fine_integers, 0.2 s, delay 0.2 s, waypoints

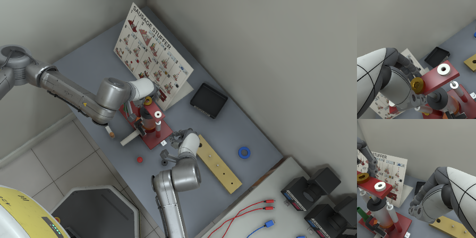R 564 -81 298, 0 58 -82, 100 0 0, 0, tips 17 40 134, 20 53 135, 7 47 74, -11 44 66. L 592 78 318, 0 0 -100, -98 18 0, 33, tips 14 -25 134, 26 -74 135, 7 -75 135, -11 -46 60. Base. Camera 321 -219 1340, 27 15 -95, 65 -76 7
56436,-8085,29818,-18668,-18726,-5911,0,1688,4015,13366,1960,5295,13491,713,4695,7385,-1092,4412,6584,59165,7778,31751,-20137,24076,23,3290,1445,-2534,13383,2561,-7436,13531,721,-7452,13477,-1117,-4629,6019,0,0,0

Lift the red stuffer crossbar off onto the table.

56424,-8089,29827,-18663,-18780,-5906,0,1792,4341,13268,1955,5547,13491,711,4696,7374,-1094,4413,6734,59184,7762,32460,-20125,24058,0,1832,1651,-5256,12554,2384,-6109,13089,653,-6105,12989,-1113,-4530,6110,-9,24,2
